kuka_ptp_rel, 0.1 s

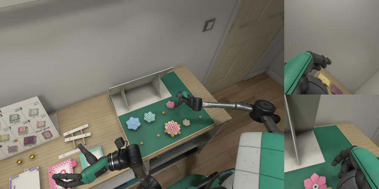R joints 79 39 -80 102 -150 76 -64, 616 -100 907, 33 35 -88, 76 -65 3, 46, tips 15 5 124, 15 88 125, 6 44 74, -10 40 67, -22 39 60. L joints 40 13 17 136 122 87 -93, 382 527 1248, 73 67 -14, 65 -74 -16, 96, tips 15 12 123, 21 -106 124, 4 -106 125, -13 -107 122, -28 -104 102. Torso joints 231. Base. Camera 141 351 1829, 54 -23 -81, -42 -91 -2

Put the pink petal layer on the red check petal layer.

R: PTP_REL {A1 -0.56, A2 -1.33, A3 -0.30, A4 -1.87, A5 -0.41, A6 -0.99, A7 0.36}
R: GRIP(45.2)
